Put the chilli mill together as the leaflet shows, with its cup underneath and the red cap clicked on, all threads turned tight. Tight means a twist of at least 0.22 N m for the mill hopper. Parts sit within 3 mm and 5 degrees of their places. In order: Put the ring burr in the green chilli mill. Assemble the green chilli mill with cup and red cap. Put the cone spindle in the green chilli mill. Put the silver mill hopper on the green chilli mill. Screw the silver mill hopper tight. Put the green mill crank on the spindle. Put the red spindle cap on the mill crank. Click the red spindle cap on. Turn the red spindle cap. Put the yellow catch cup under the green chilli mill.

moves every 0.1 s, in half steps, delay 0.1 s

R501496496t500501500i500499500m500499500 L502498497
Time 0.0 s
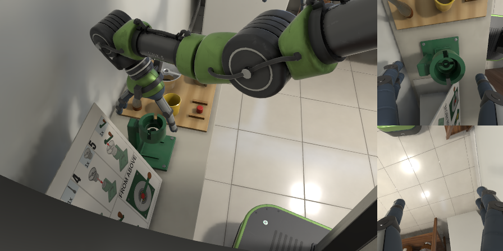C550 R602659544500600500409500541126t500425646i512574647m488574647e610571473 L483658389500600500591500459126t500575645i512426647m488426647e532573347

R496502488502504501500t500509500i500491500m500491500 L504500498504500501500
R490508476506510502500t500512500i500488500m500488500 L506502502509502504500
R472522449514522505500t500511500i500489500m500489500 L514504505520504506500
R449534422522536507500t500510499i500490499m500490499 L524502504532506510500
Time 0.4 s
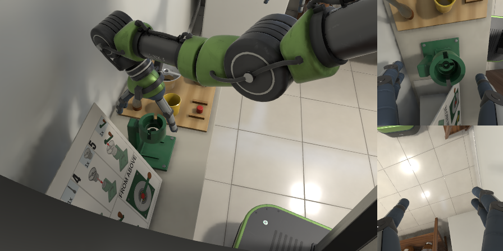C550 R601660542500600502410499544111t500435646i512563647m488563647e610572472 L483659390499600503591502459126t500575645i512426647m488426647e533574347

R432540391527546511500t500511500i500489500m500489500 L532494493543506515500
R421538367530554516500t500511500i500489500m500489500 L540480477550506519500
R423530351530556520500t500512500i500488500m500488500 L542462456553504522500
R427520344528558524500t500501500i500499500m500499500 L543446437554500524500
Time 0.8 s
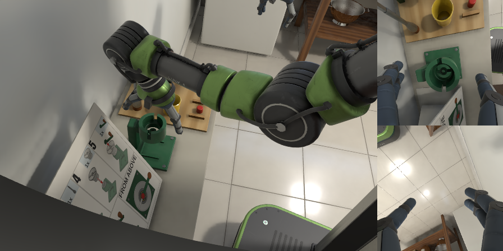C550 R589667525496598518425485564086t500448646i512551647m488551647e612587452 L488658389491596526589519458126t500575645i512426647m488426647e546586336

R432512340520558528500t500508500i500494500m500494500 L537432417551494525500
R438506339511558530500t500504500i500496500m500496500 L531420398550488527500
R441500339501558530500 L522416379544478528500
R441496339491558528500t500505500i500496500m500496500 L512416365540470527500
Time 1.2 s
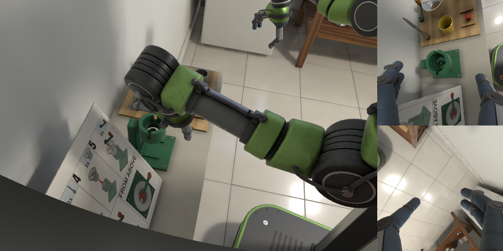C550 R578669499490594531453468582073t500455646i512545647m488545647e619597426 L493646376477583552586542470126t500575645i512426647m488426647e566597318

R439492340481556524500t500514498i500489499m500489499 L501424353534462525500
R437490341473552518500t500505500i500496500m500496500 L493432347529456522500
R436486342467548509500t500496500i500502500m500502500 L485448347523452520500
R438484342463544501500 L482460352518450517500
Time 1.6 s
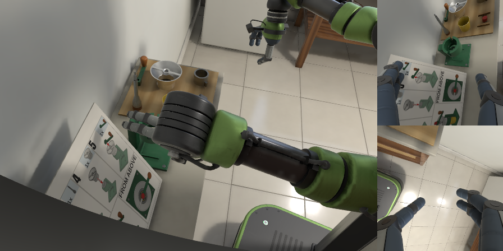C550 R568667473488596526485472595058t500463645i512538647m488538647e628599412 L493634353455567559582557498126t500575645i512426647m488426647e586599308

R443480345463540494500 L483474372513456513500
R452478351463534490500 L487484402509466508500
R463478373469526489500 L494492438507478505500
R473482404476518489500 L498498467503488502500
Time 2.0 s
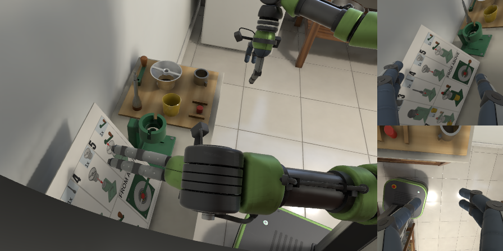C550 R559664447495600509507492599069t500456646i512542647m488542647e631599408 L490629333438559551576562521126t500575645i512426647m488426647e596599309

R484488441486510493500
R493494471
R498498489496502499500
hold
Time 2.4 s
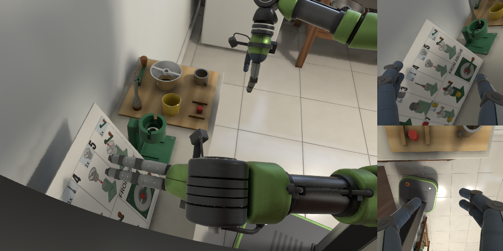C550 R556663437500600501512499599069t500456646i512542647m488542647e631599408 L489629330435558550575562524126t500575645i512426647m488426647e597598310

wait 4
L503498499
hold
hold
hold
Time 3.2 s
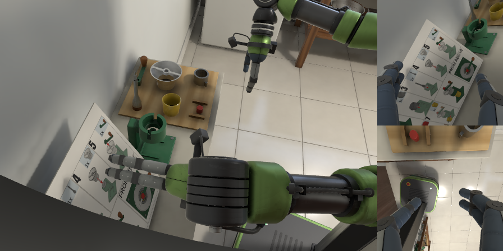C550 R556663437500600500513500599069t500456646i512542647m488542647e631599408 L490629330435558549575562524126t500575645i512426647m488426647e597598310

R501504498 L503504499
R501518498e500518500 L503518499e500518500
R501536498e500536500 L503534499e500536500
R502546501e500550500 L503546499e498552499
R502544501e500550500 L501542498e498550499
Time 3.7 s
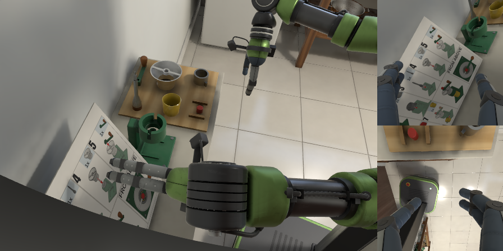C550 R556667437500600500513500599069t500456646i512542647m488542647e631601408 L490633330435558549575562524126t500575645i512426647m488426647e597601310

R502528501e500534500 L501530498e498534499
hold
hold
L503500499
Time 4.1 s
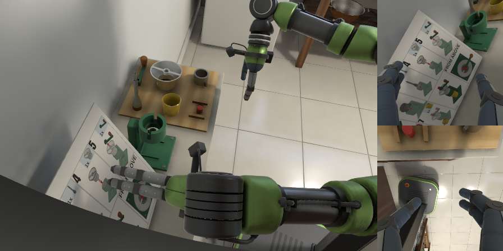C550 R556671437500600500513500599069t500456646i512542647m488542647e631608408 L490638330435558549575562524126t500575645i512426647m488426647e597607310

hold
hold
hold
B502496504
B506486514
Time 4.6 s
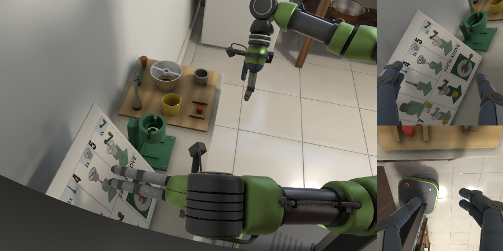C550 R556671437500600500513500599069t500456646i512542647m488542647e631608408 L490638330435558549575562524126t500575645i512426647m488426647e597607310

R502500501 B511473527
B517462538
B521453546
B524446553
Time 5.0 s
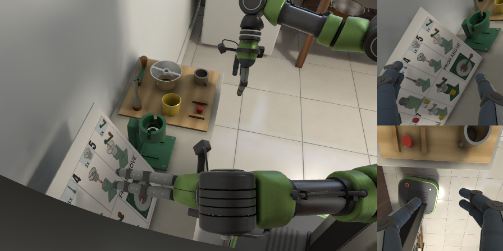C550 R549671443500600501504499600069t500456646i512542647m488542647e627608420 L492638331431558544572562531126t500575645i512426647m488426647e600607319

B526443556
B526444556
B524448553
B521454547
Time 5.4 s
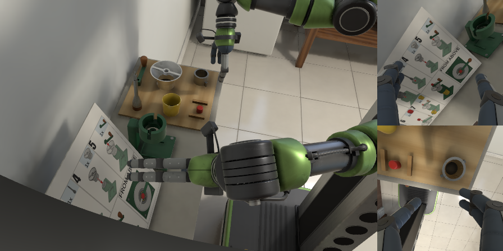C550 R535671456500600500489500599069t500456646i512542647m488542647e614608445 L496637337426558533567562541126t500575645i512426647m488426647e604607342

B517463538
B512474527
B506486515
hold
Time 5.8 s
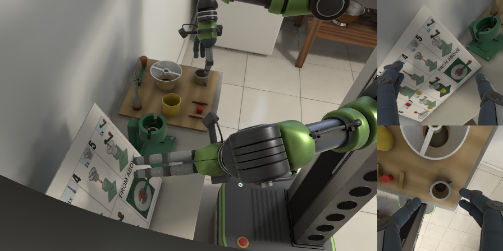C550 R522672463500600500477500597069t500456646i512542647m488542647e603608461 L497638340422558523561562549126t500575645i512426647m488426647e605607358

hold
hold
hold
hold
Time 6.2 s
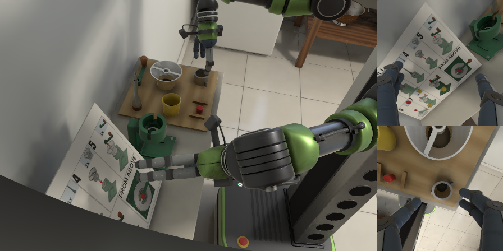C550 R523671462500600500477500597069t500456646i512542647m488542647e603608462 L498638338422558523561562549126t500575645i512426647m488426647e605607358

hold
hold
hold
hold
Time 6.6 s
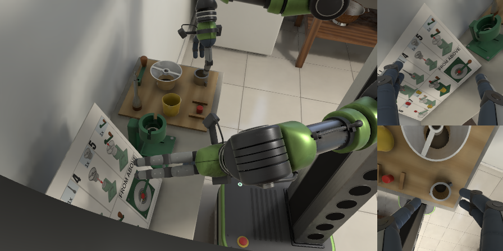C550 R522671463500600500477500597069t500456646i512542647m488542647e602608462 L498638339422558523561562549126t500575645i512426647m488426647e605607358

hold
hold
hold
hold
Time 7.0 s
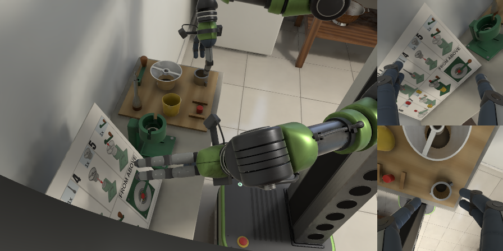C550 R522671462500600500477500597069t500456646i512542647m488542647e602608462 L498638339422558523561562549126t500575645i512426647m488426647e605607359

R502506501500504500500
R502512501500510500500
R503526502500520500500
R503540502500528500500t500504500i500496500m500496500
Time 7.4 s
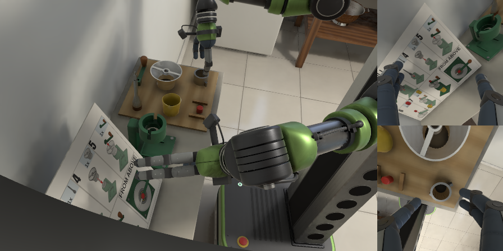C550 R522673463500600500480500598069t500456646i512542647m488542647e602608462 L498638339422558523561562549126t500575645i512426647m488426647e605607358

R503550502499526502500t500503500i500498500m500498500
R502552501499522502500t500508499i500494499m500494499
R502542501t500506500i500494500m500494500
R503528499t500512500i500488500m500488500
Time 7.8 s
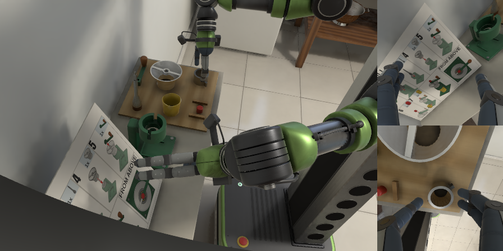C550 R522680463500600500494500600060t500462645i512538646m488538646e603608462 L498638339422558523561562549126t500575645i512426647m488426647e605607358

R503514499t500511500i500488500m500488500
R503506499t500505500i500496500m500496500
Rt500510498i500494499m500493499
Rt500516495i500490497m500489497
hold
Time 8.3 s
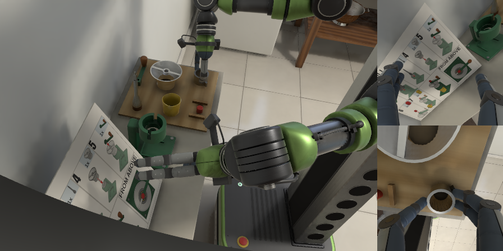C550 R522683463500600500495500600044t500470645i512530646m488531647e603608462 L498638339422558523561562549126t500575645i512426647m488426647e605607358

Rt500516496i500488498m500485497
R501496498i500488498
R502490494
R495478479500504500500t500516496
R486464457500508500500
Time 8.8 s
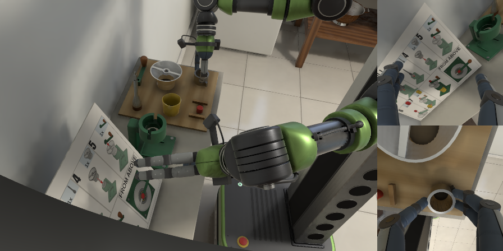C550 R522683462500600500495500600042t500471645i512529646m488531647e604608462 L498638339422558523561562549126t500575645i512426647m488426647e605607358

R474450432500516500500
R463442409500524500500
R454436394500532500500
R450436386499538502500
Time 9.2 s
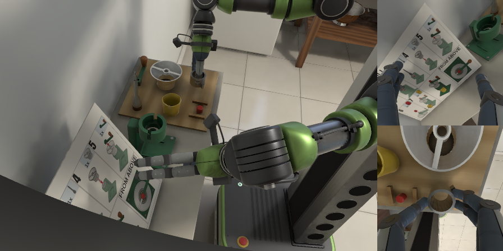C550 R517675451500600501505499600042t500471645i512529647m488531647e604608462 L498638339422558523561562549126t500575645i512426647m488426647e605607358

R448436385499540502500
R448434385499540502500
R445434385497540501500
R448434385497540501500
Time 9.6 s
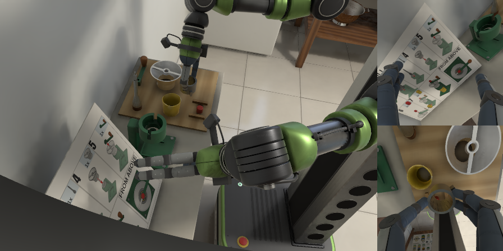C550 R508665432500600501527499596042t500471645i512529647m488531647e599608462 L498638339422558523561562549126t500575645i512426647m488426647e605607358

R448436385497540501500
R448434385499540502500
R447436386499540502500
R447440386499540502500
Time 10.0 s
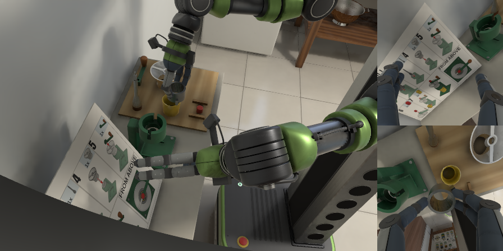C550 R499655413500600501548499588042t500471645i512529647m488531647e590607459 L498638339422558523561562549126t500575645i512426647m488426647e605607359

R448456392497534501500
R448478399497528501500
R455500416500518500500
R466512440500510500500
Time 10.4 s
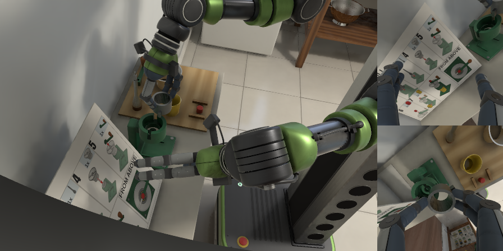C550 R490649396500600500564500577042t500471645i512529647m488531647e578604451 L498638339422558523561562549126t500575645i512426647m488426647e605607359

R480514465
R491508484
hold
hold
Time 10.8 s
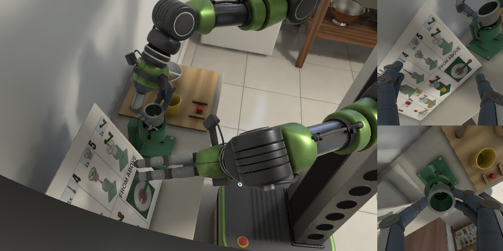C550 R486651389501600500566499575042t500471645i512529647m488531647e572602446 L498638339422558523561562549126t500575645i512426647m488426647e605607359

hold
hold
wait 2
R502496504
hold
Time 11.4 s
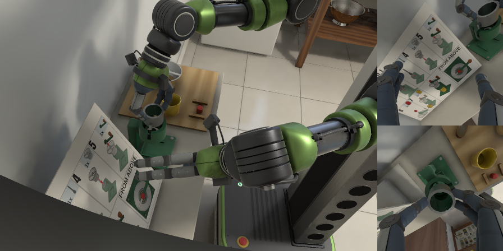C550 R486651389500600500566500575042t500471645i512529647m488531647e572602446 L498638339422558523561562549126t500575645i512426647m488426647e605607359

hold
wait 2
R500500500
R498504499498500499500
R497508498
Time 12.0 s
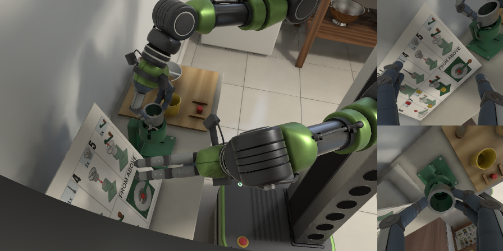C550 R486651389500600500566500575042t500471645i512529647m488531647e572602446 L498638339422558523561562549126t500575645i512426647m488426647e605607359

R498512499499500497500
R500512500499496497500
R502510501500492500500
R502508501500506500500
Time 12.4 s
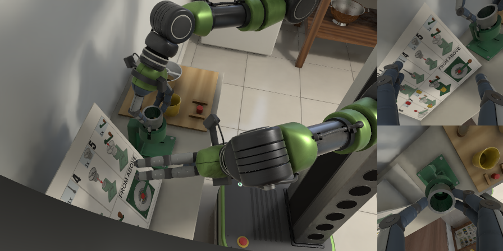C550 R486653389502600500566499575042t500471645i512529647m488531647e571601446 L498638339422558523561562549126t500575645i512426647m488426647e605607359

R502506501500520500500
R502506501500514500500
R502508501499498502500
R502506501499490502500
